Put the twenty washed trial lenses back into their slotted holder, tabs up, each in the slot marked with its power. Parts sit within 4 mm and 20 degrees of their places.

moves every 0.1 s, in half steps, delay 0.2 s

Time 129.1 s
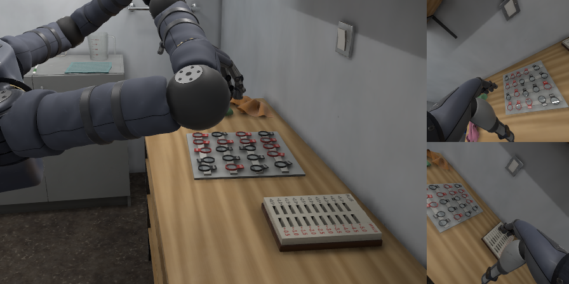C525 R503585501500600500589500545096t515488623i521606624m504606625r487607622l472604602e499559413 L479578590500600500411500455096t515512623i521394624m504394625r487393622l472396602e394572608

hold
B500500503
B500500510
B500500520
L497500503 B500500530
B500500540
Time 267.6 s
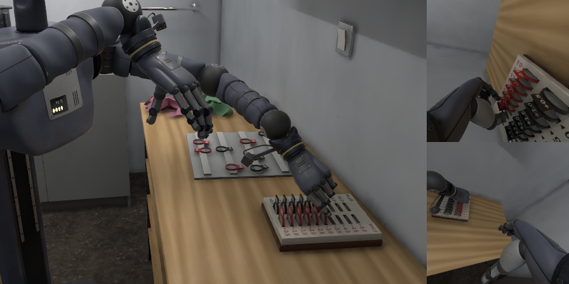C525 R488585456500600500592500461096t515488623i521606624m504606625r487607622l472604602e419559403 L570646485559581505489502599017t514475624i515431626m507456569r490459560l479460554e505598577

L494456506l500500502
L486436511m499500502r500500502
L475434525l500500502
L459448541m500500501r500499501
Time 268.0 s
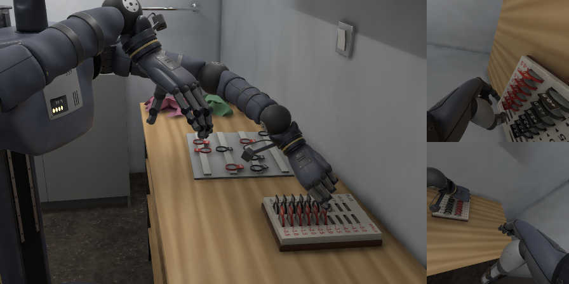C525 R489585456500600500592500461096t515488623i521606624m504606625r487607622l472604602e419559403 L569637486559581505489502599017t514475624i515431626m506457573r490461564l478461557e506594580

L448476552r500499501l500500502
L442502558r500499501e489498574
L448520552
L462524538l501500501
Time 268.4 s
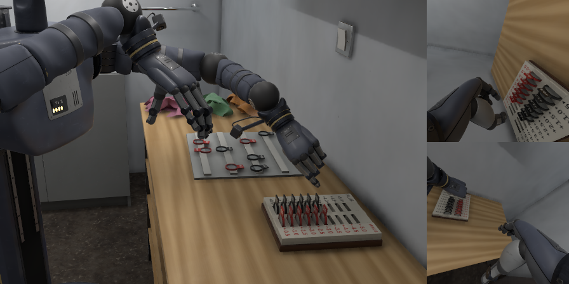C525 R488585456500600500592500461096t515488623i521606624m504606625r487607622l472604602e419559403 L559631496559581505489502599017t514475624i515430626m506457574r490460565l478461559e505592594

L476518521
hold
L499502501
hold
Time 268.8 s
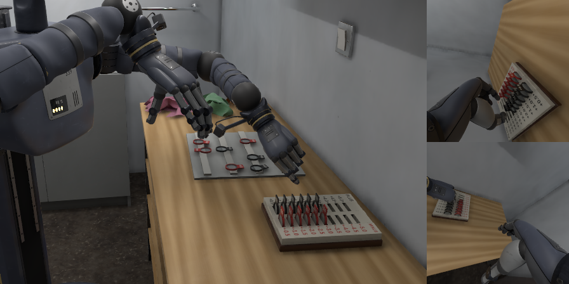C525 R488585456500600500592500461096t515488623i521606624m504606625r487607622l472604602e419559403 L553634502559581505489502599017t514475624i515430626m506457574r490460566l479461560e503593601

hold
B500500504
B500500514
B500500528
R501500504 L501500504 B500500543
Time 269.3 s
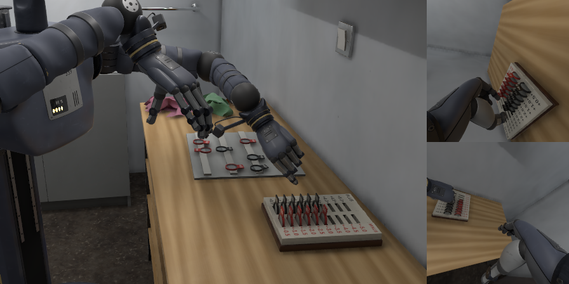C525 R489585456500600500592500461096t515488623i521606624m504606625r487607622l472604602e421559404 L553635503559581505488502599017t514475624i515430626m506457574r490460566l479461560e502593602

B500500555
L500500506 B500500564
B500500570
B500500573
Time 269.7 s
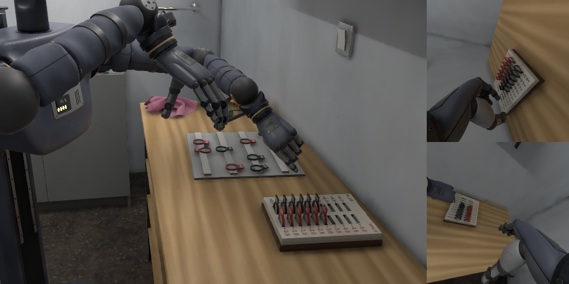C525 R498585471500600500597500474096t515488623i521606624m504606625r487607622l472604602e440559410 L556635526557581514475502597017t514475624i515430626m506457574r490460566l479461560e489593619

R500498503 B500500573
B500500570
R500500500 B500500563
B500500553
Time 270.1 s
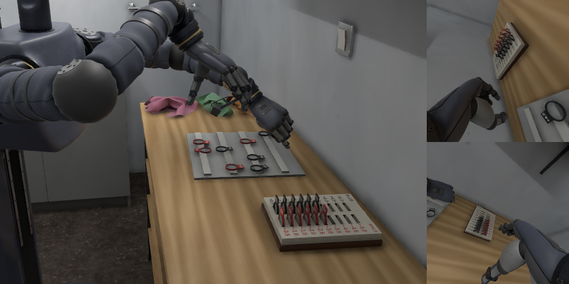C525 R509585497500600500600500496096t515488623i521606624m504606625r487607622l472604602e465559425 L553635563553581525454502589017t514475624i515430626m506457574r490460566l479461560e468593640

R499500496 B500500541
B500500528
L501498496 B500500513
R499500496
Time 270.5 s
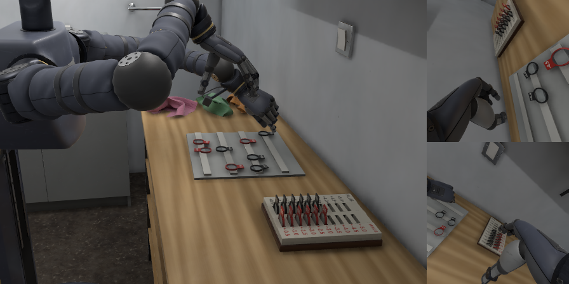C525 R513585517500600500599500511096t515488623i521606624m504606625r487607622l472604602e478559436 L546635589549581533441502581017t514475624i515430626m506457574r490460566l479461560e453593649

L501500496
R500500497 L500500497
hold
hold
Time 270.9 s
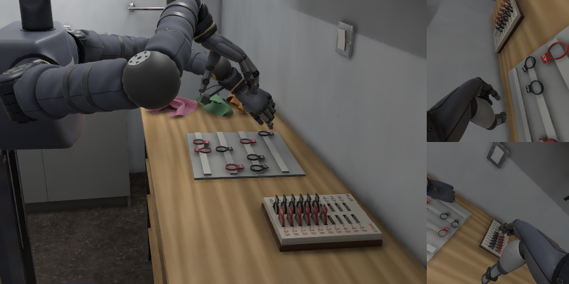C525 R513585517500600500599500512096t515488623i521606624m504606625r487607622l472604602e479559436 L546635589548581534441502581017t514475624i515430626m506457574r490460566l479461560e453593649

hold
hold
L484504501500506500500
L466512503500512500500t501495500i500505500
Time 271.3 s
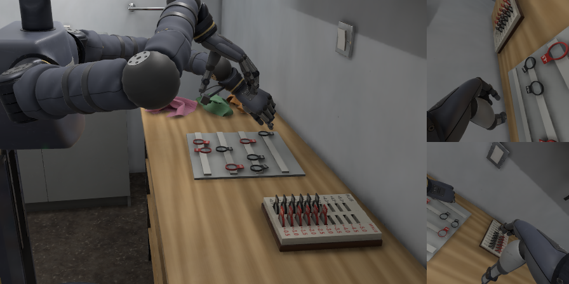C525 R513585517500600500599500512096t515488623i521606624m504606625r487607622l472604602e479559436 L546635589548581534441502581017t514475624i515430626m506457574r490460566l479461560e453593649

L439522507500522500500i500506500
L418528508500530500500t501495500i500506500
L408532510500534500500t500497499i500504499
L407534508499534501500t500493498i500507498m500500497r500500498l500500498
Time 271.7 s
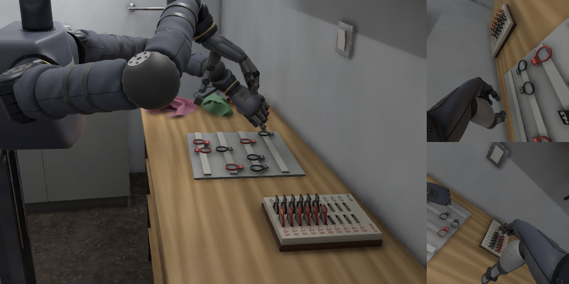C525 R513585517500600500599500512096t515488623i521606624m504606625r487607622l472604602e479559436 L534639590553581526454502589009t515470624i516436626m507457574r490460566l479461560e444594656

L409536508499534501500t499500500i500502500m499500500r499500500l500501500
L412536508500534500500t500497499i500504499m500500499r500500499l500500499
L425532507501528501500t501497499i501504499m500500497r500500497l500500497
L442526507500522503500t500501501i500498501m500500501r500500501l500500501
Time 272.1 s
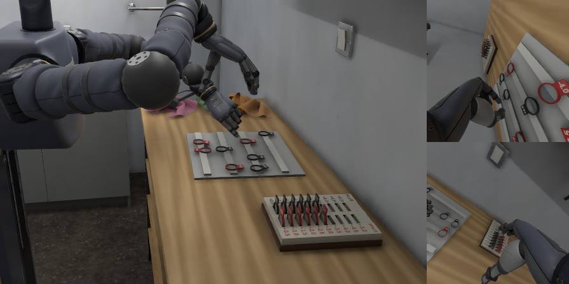C525 R513585517500600500599500512096t515488623i521606624m504606625r487607622l472604602e479559436 L515646591558580512477502597004t515467624i516440625m506457573r490460565l479461559e429593665

L463520503499514501500
L479516501500508500500m500500502r500500502l500500502
Lm500500501r500500501
hold
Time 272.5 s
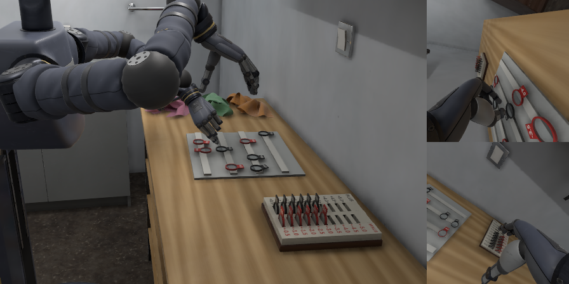C525 R513585517500600500599500512096t515488623i521606624m504606625r487607622l472604602e479559436 L506651591559581505489502599005t515468624i516439626m506457574r490460566l479461560e423592668

hold
hold
hold
L497518500
L494534500e504502499
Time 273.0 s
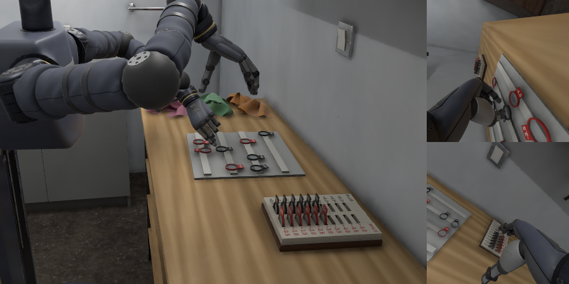C525 R513585517500600500599500512096t515488623i521606624m504606625r487607622l472604602e479559436 L505651591559581505489502599006t515468625i516438626m506457574r490460566l478461560e423592668

L494532500499502501500e506502497
L497520500
L493512499500500500500
L489504497
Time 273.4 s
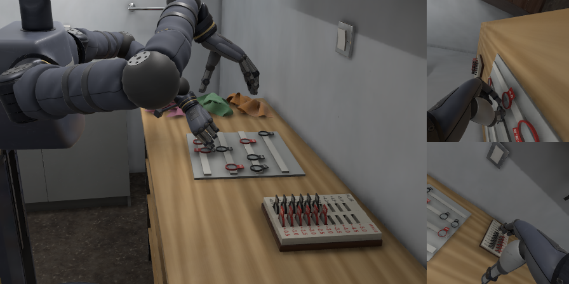C525 R513585517500600500599500512096t515488623i521606624m504606625r487607622l472604602e479559436 L504657591558581504490502599006t515468625i516438626m506457574r490460566l478461560e423593667

L487500499
L490498499
L494492500
L497484500t500503500i499497500
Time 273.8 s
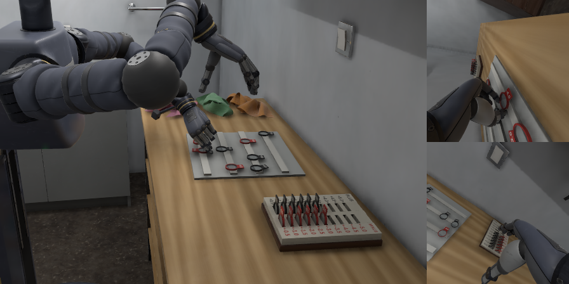C525 R513585517500600500599500512096t515488623i521606624m504606625r487607622l472604602e479559436 L502657591559581504490502599006t515468625i516438626m506457574r490460566l478461560e422593668

L483474500500506500500t500507500i499492500
L463470500500514500500t500507500
L443478500500518500500
L435490500499516501500
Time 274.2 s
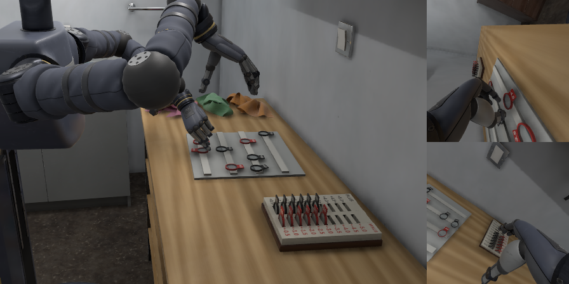C525 R513585517500600500599500512096t515488623i521606624m504606625r487607622l472604602e479559436 L497652591559581501496502600015t515475625i515432626m506457574r490460566l478461560e418590669

L456496499499510501500
hold
hold
hold
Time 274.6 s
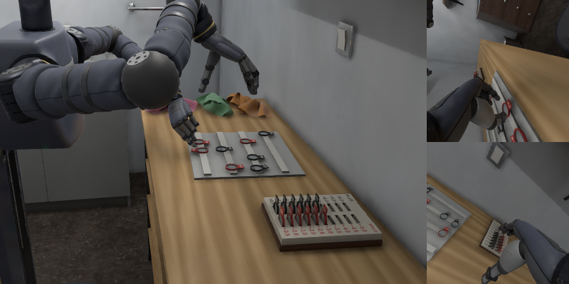C525 R513585517500600500599500512096t515488623i521606624m504606625r487607622l472604602e479559436 L489651591558581497502503600017t515475624i515431626m506457574r490460566l478461560e412588671

hold
hold
L496512501501502484500
L494526500501502470500
